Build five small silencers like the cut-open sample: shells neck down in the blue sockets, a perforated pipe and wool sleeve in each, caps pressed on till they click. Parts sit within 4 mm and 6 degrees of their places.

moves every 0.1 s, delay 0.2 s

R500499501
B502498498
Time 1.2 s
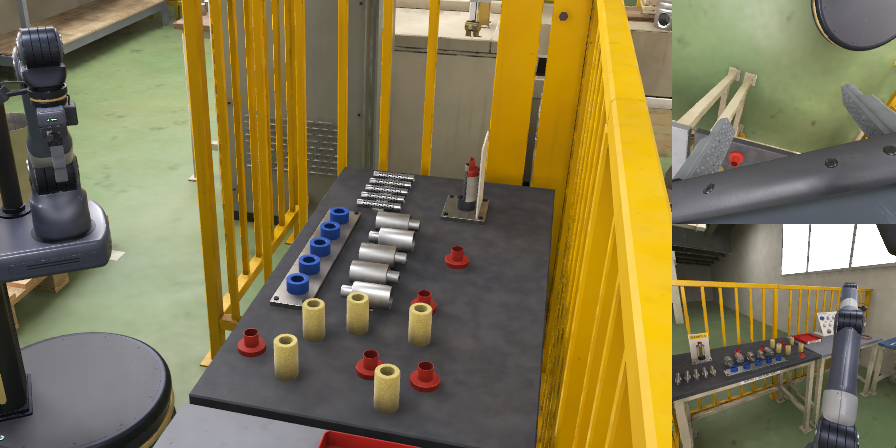C527 R373649606500600500466500594110e344620680

R500500501 B507494493
B513488486
B520482479
B527476473
B532470467
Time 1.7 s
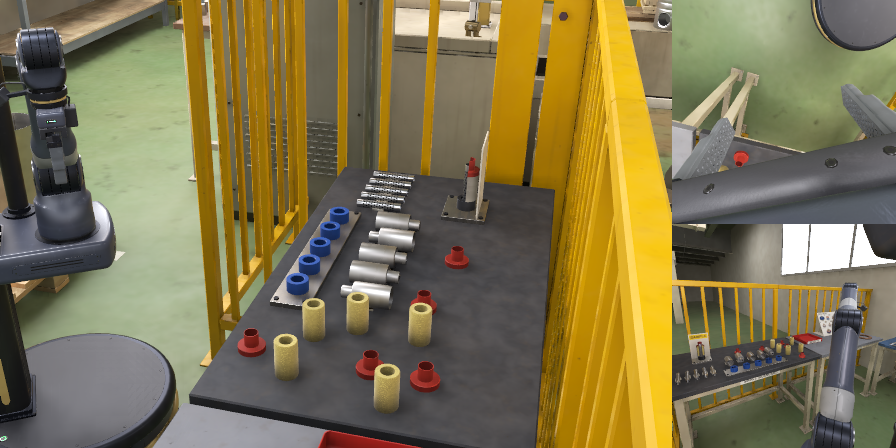C527 R375649601500600500469500595110e349620676

B536466462
B541461457
B545457452
B547454450
B549452447
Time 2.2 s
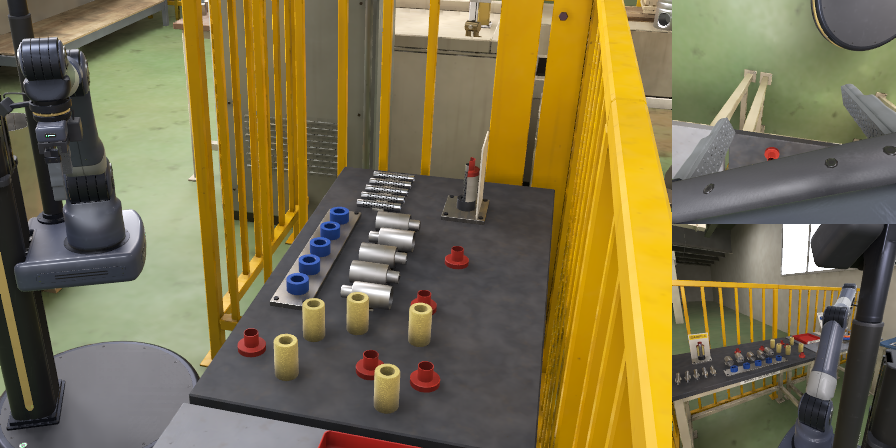C527 R383649582500600500484500599110e367620659

B551451446
B550452447
B549452447
B549452447
B547455450
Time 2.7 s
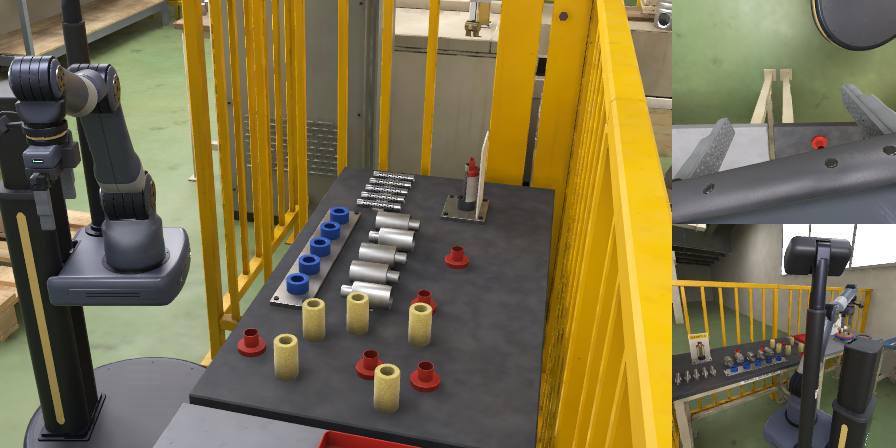C527 R387649553500600500504500600110e388620632

B543460455
B539463459
B534467464
B530472468
B524478475
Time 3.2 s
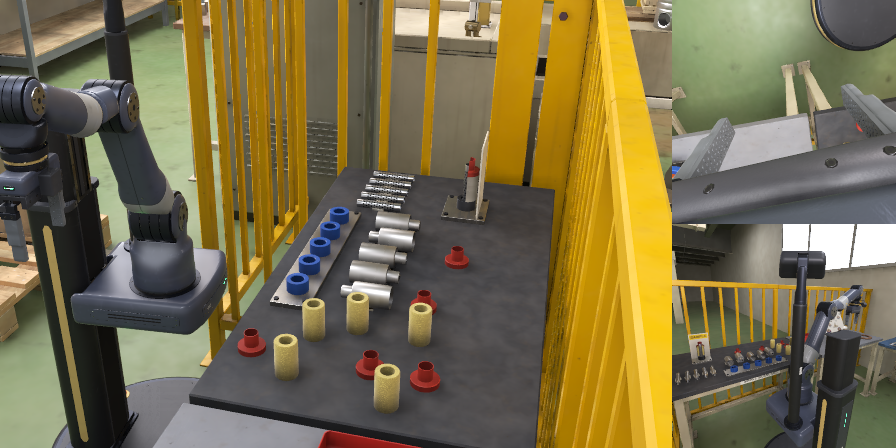C527 R387649529500600500520500598110e401620607

B518484481
B511490488
hold
hold
hold
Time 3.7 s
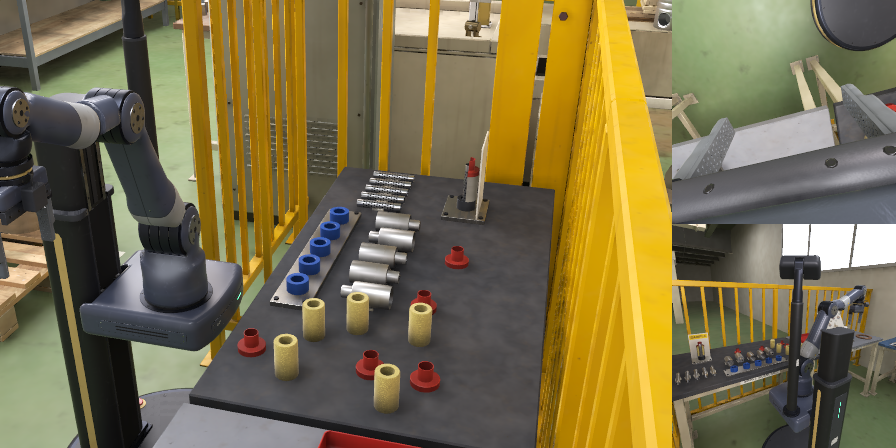C527 R386649520500600500526500596110e404620597

R500498500
R501495500e500495500
R501489501e500488501
R501484501e500482501
R500479501e500480500
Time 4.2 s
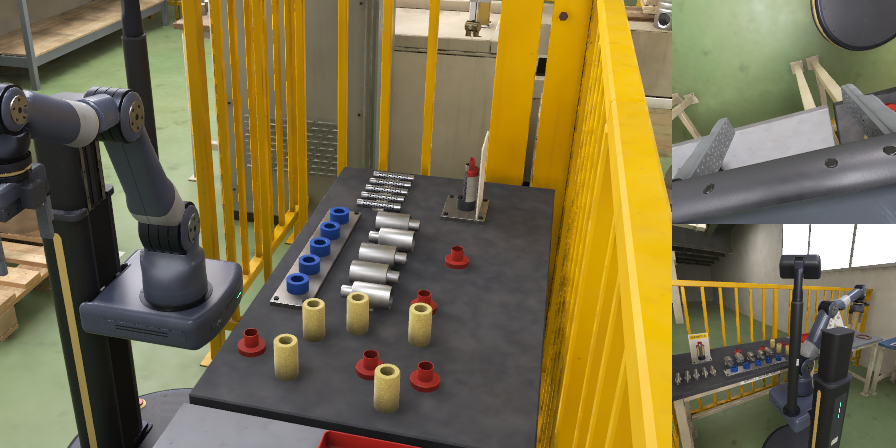C527 R386647521500600500526500596110e404618597

R500475501e499480498
R500474501e500480499
R500476500e500479500
R501476500e500477500
R501477501e500478501
